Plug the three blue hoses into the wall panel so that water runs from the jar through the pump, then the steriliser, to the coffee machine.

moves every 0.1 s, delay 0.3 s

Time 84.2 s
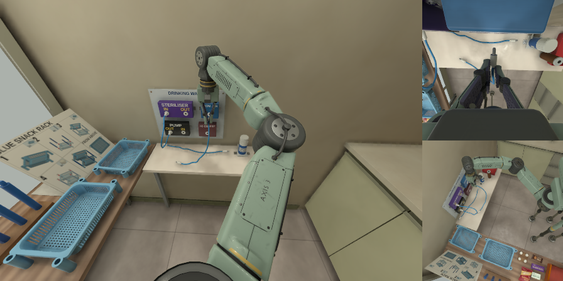C538 R497583392499600502600501497009e540554318 E484538

hold
R501500501
hold
R500500500
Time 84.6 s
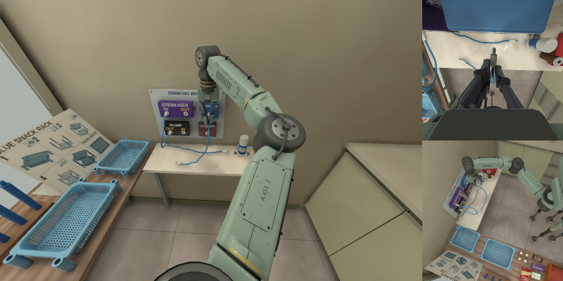C538 R498583392499600502600501497009e540554318 E484538

hold
hold
hold
hold
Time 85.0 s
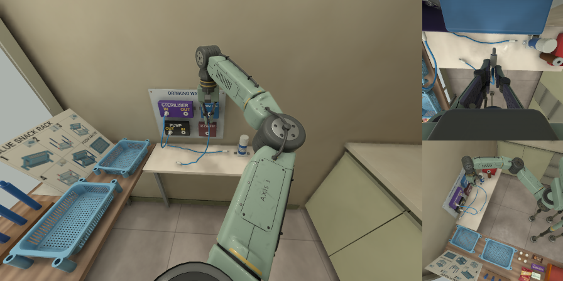C538 R498583392499600502600501497009e540554318 E484538

hold
hold
hold
hold
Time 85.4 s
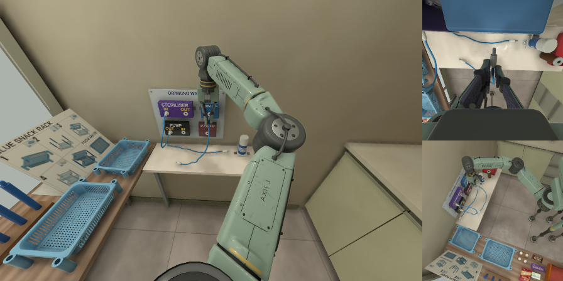C538 R498583392499600502600501497009e540554318 E484538

R500500503500499500500
R501500507500498499500
R501500510
R501499510
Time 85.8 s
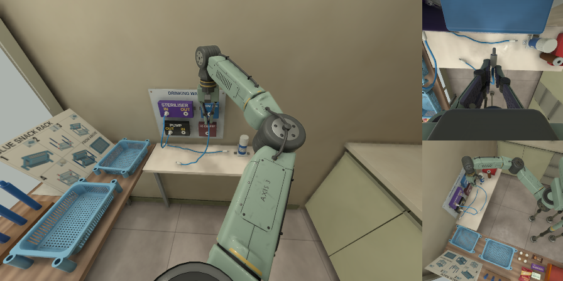C538 R498583392499600502600501497009e540554318 E484538

R500499509
R500500508
R501500507
R501500507501500500500
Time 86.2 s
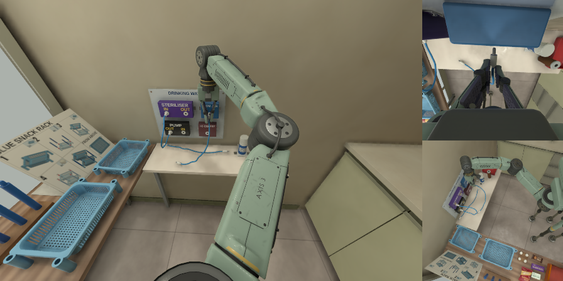C538 R498583396500600501600500499009e536554320 E484538

R501499507502501500500
R502500509503502500500
R502500510504501500500
R502500511504501500500
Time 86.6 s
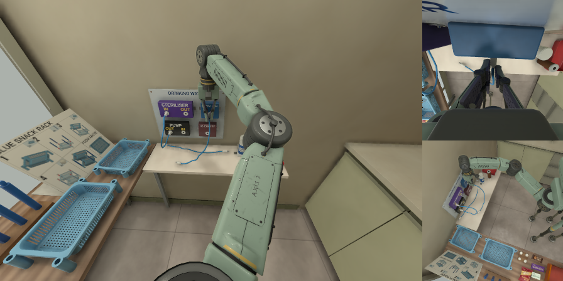C538 R498582399500600502600500499009e533554321 E484538

R502500513505501500500
R503500514
R503500512
R503500512505501499500
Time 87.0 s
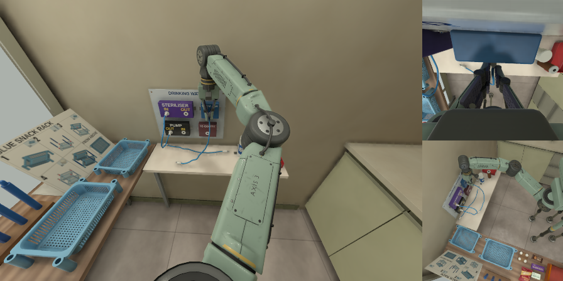C538 R498582401500600503600500498009e532554322 E484538

R502500511505501499500
R502500511
hold
hold
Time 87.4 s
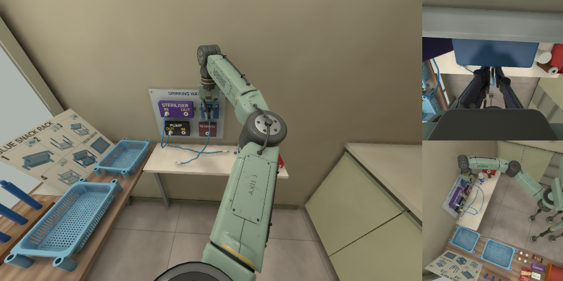C538 R498582402500600503600500499009e532554323 E484538

R502500508504501500500
R501500504503500500500
R501500501501500500500
R500500499500500500500e502496498
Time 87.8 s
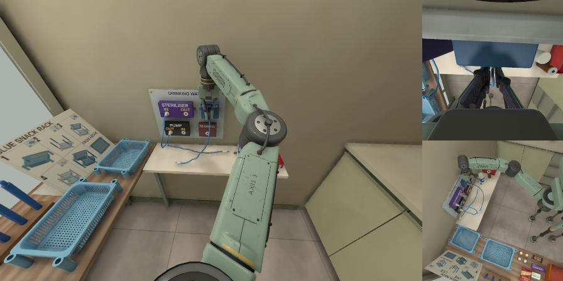C538 R498582402500600504600500499009e531554323 E484538

R500500498
hold
hold
R500500500500500500500
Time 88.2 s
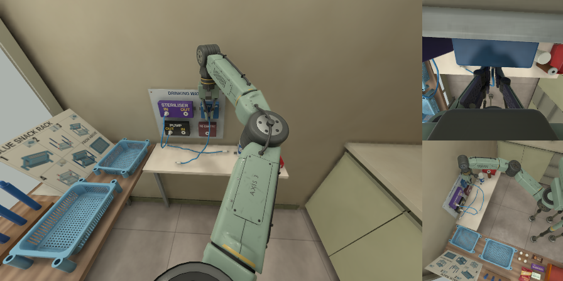C538 R498582401500600504600500499009e532553322 E484538

hold
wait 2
R500500499500500500511
hold
hold
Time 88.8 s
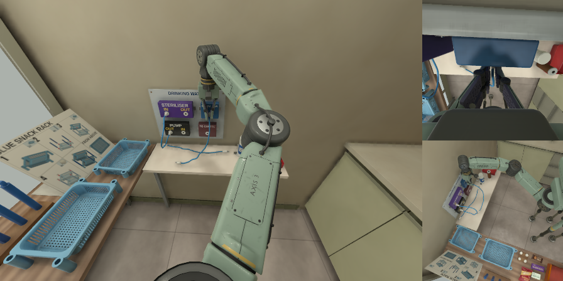C538 R498583401500600505600500499009e533553321 E484538

hold
hold
R500497499
R500494497499500500500
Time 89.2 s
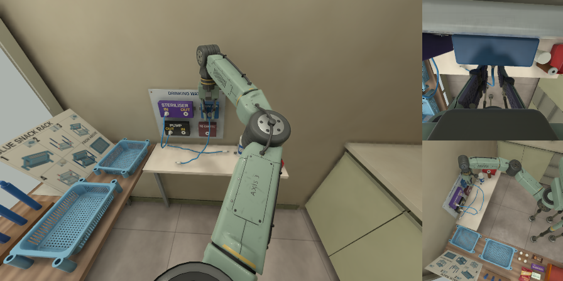C538 R498583401500600505600500499020e533553321 E484538

R499491496500499500500
R496490496501498500500
R491497497504495500500
R485507498506491500500
R479516499509487500500
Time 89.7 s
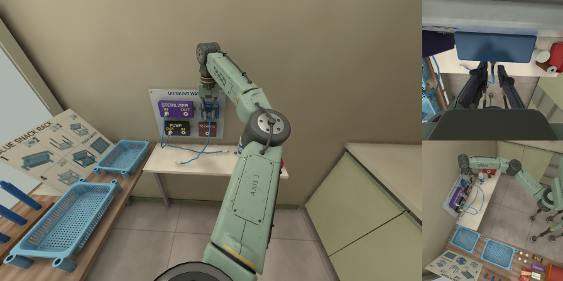C538 R498580400500600504600500499020e533552321 E484538

R476520500510485500500
R473525500510484500500e515513496
R468532500509482500500
R464538500507480500500
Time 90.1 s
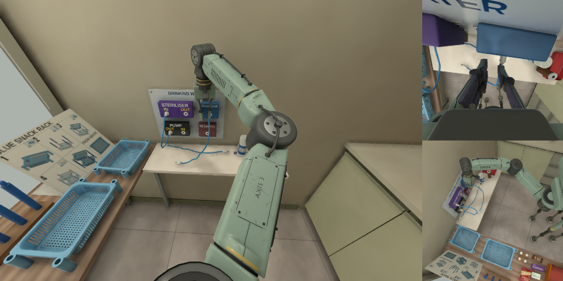C538 R492582399500599515599498513023e538555319 E484538

R461546499505477501500
R498505504499501500500 B500500500
R501500505495507504497
hold
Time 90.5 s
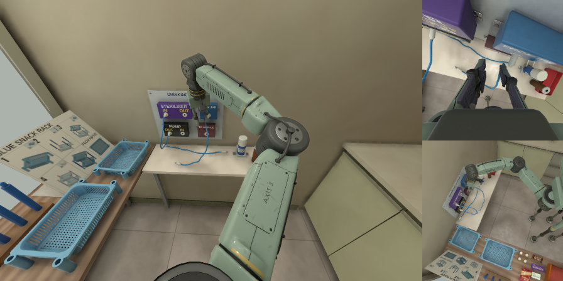C538 R488586399504596528595488528029e542557318 E484538

hold
R500502501499498503500
hold
R500500500
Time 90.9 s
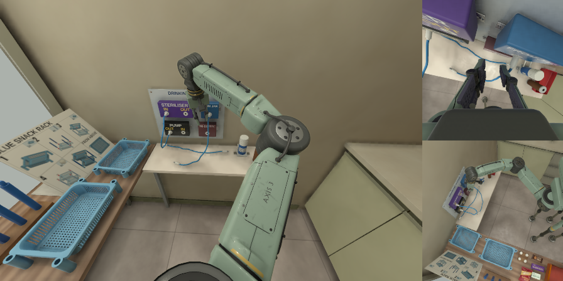C538 R489586398507596528596485526028e542555317 E484538

hold
hold
hold
hold
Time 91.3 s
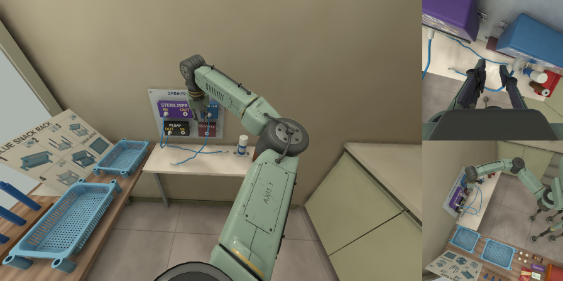C538 R489587399505596528595488527028e542556317 E484538

hold
hold
hold
hold
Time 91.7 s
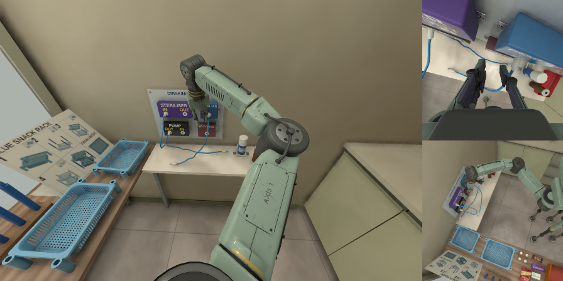C538 R489587399504596527595488527028e542556317 E484538

R498503500501498500492
R495507499503495500500
R491514498506490500500e512508495
R488519496508486500500e516511493
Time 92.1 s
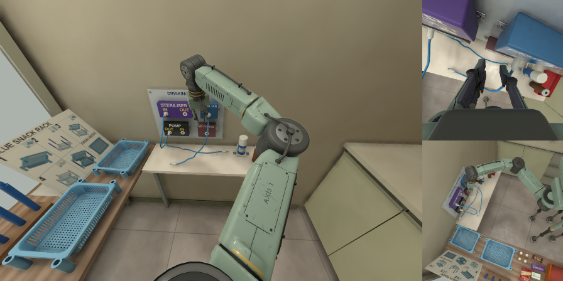C538 R489587399504596528595488527028e542557317 E484538

R485522495508483499500
R482522494508482499500
R481523492507481498500
R482521491505481497500
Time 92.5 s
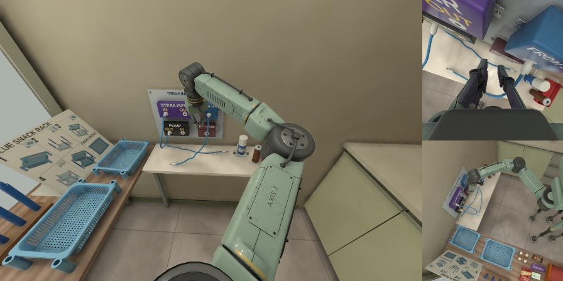C538 R485592398501594535591485538020e547560315 E484538

R482520490502481496500
R482521489499481495500e500509502
R482521488496481495500e496505504
R482521486494481495500
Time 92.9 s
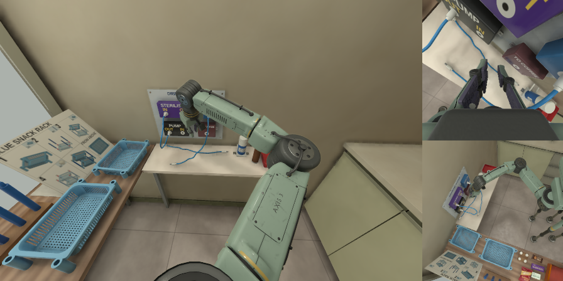C538 R477602394492590543575477562020e551568314 E484538

R483521486492482495500
R484521485490483495500
R485520485489484496500
R487521484488484497500
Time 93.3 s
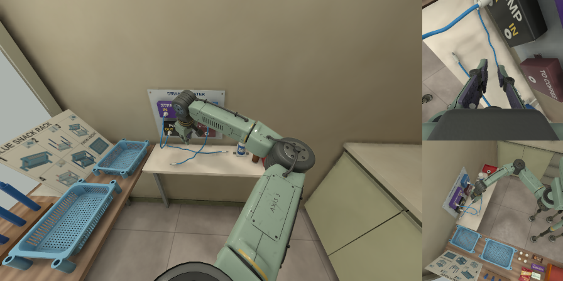C538 R470610390489592537557475578020e550570316 E484538

R488523483487484497500
R490522484487486497500
R491520486489488498500e489507507
R494518488491490499500
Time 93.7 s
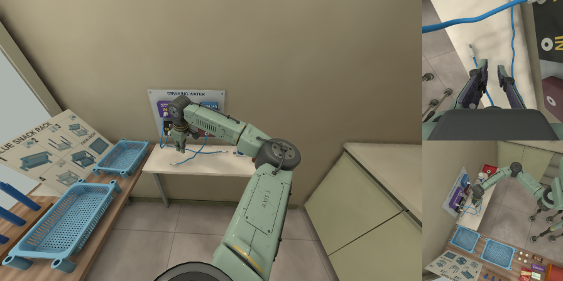C538 R463620382487598517532488594020e543575321 E484538

R497512493495494499500
R498507497
R499503499499500500500
hold
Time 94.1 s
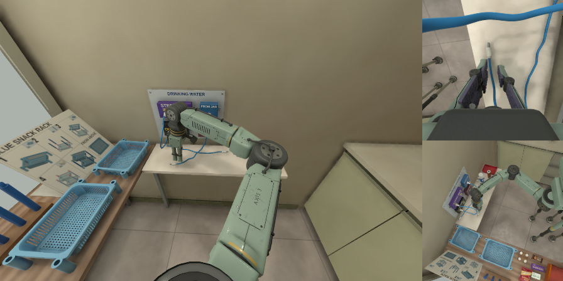C538 R460627377488599502517500599020e540578323 E484538

hold
hold
R500502500500499500500
R500506499
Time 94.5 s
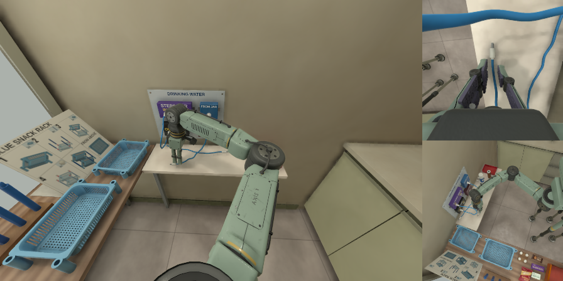C538 R460629376488599499515503599020e539579323 E484538

R499512499501499500500
R498515500
R498515500
R498512500
R499508500
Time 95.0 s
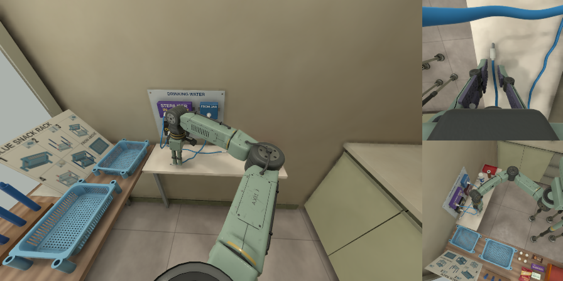C538 R460631376488599499514502599020e539580323 E484538

R500504500
R500502500
hold
R500500500500500500480
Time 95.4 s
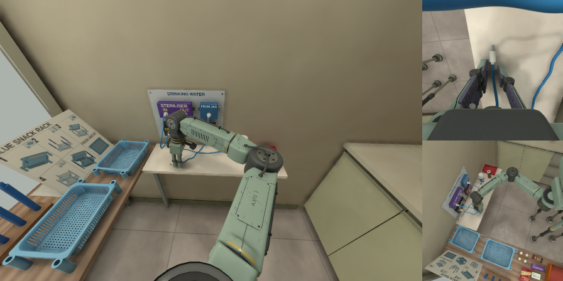C538 R459637376488599500514502599020e539583323 E484538

hold
hold
hold
hold
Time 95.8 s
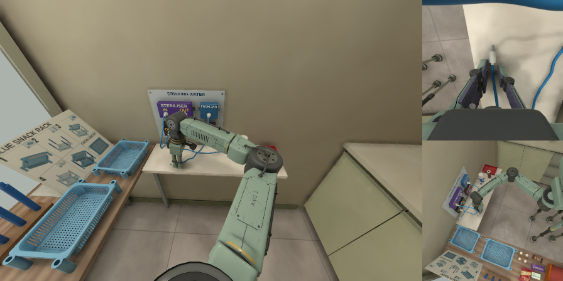C538 R459637376488599500514502599018e539583323 E484538

hold
hold
hold
hold
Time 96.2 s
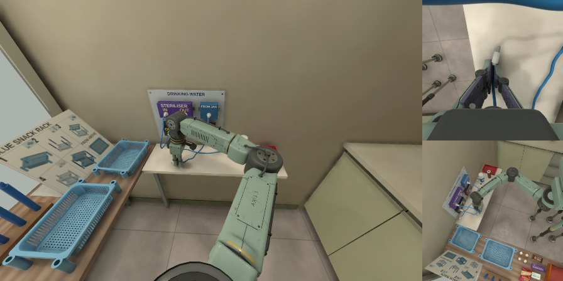C538 R459637376488599500514502599004e539583323 E484538

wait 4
R499500499
hold
hold
hold
R501500500500500500516
hold
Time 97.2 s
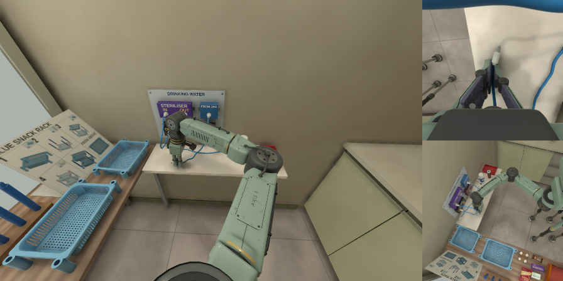C538 R459637376488599500514502599004e539583323 E484538

R500500500
hold
hold
hold
hold
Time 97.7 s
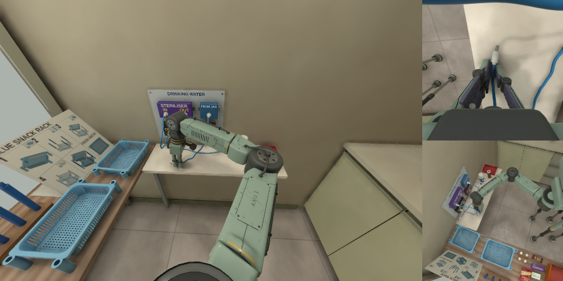C538 R459637376488599500514502599016e539583323 E484538

hold
R500500501500502499500
R499500501500504497500
R498499501500508495500
R497499501500510494500
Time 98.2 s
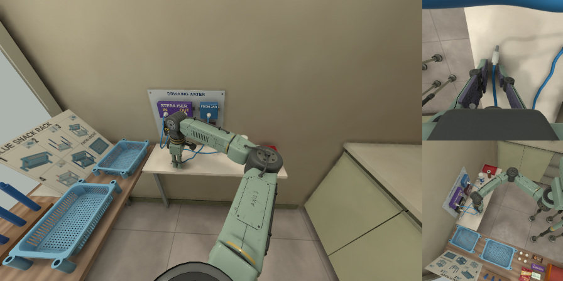C538 R459637376488599500514502599020e539583323 E484538

R497499501500509495500
R498500501500506497500
R500500501500503498500e497493501
R500500500
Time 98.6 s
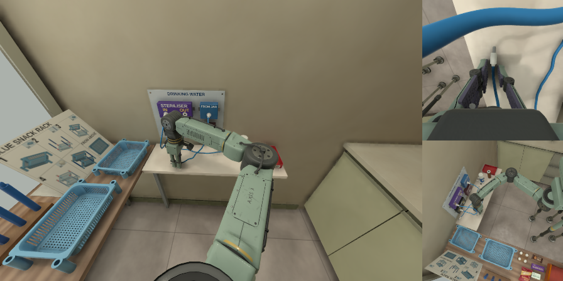C538 R458637377496600501526500596020e535581325 E484538

hold
R500499500500500501480
R500500500
hold
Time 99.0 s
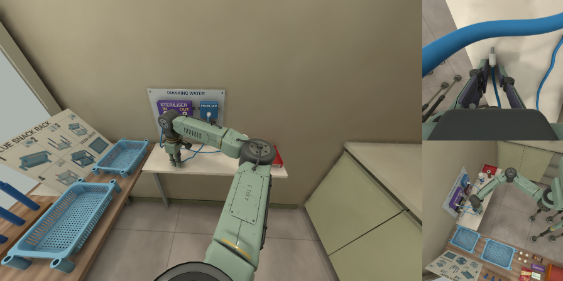C538 R458636377498600501529500596020e534578326 E484538

hold
hold
hold
hold
